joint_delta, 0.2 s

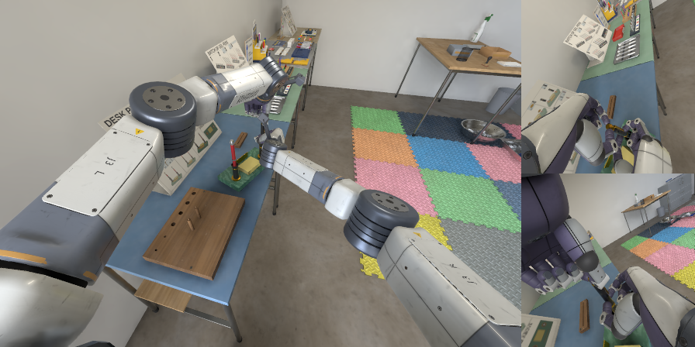R joints 70 -10 -82 38 2 -39 151, 800 153 897, 57 70 -44, 78 -63 0, 1, tips 17 34 106, 18 56 108, 7 45 62, -10 44 55, -22 42 50. L joints 97 5 -109 34 76 -69 65, 795 152 955, -2 0 -100, -85 -52 2, 2, tips 18 -32 106, 19 -55 108, 6 -43 74, -9 -40 66, -21 -39 60. Torso joints 634. Head 12 44. Camera 131 16 1350, 71 15 -69, 20 -98 0

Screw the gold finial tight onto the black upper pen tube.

R500500500497500502500499t501514492i503485490m500500500r500499501l500500500 L496575550582524591306498t502482490i503514490m500500498r500500497l501500497
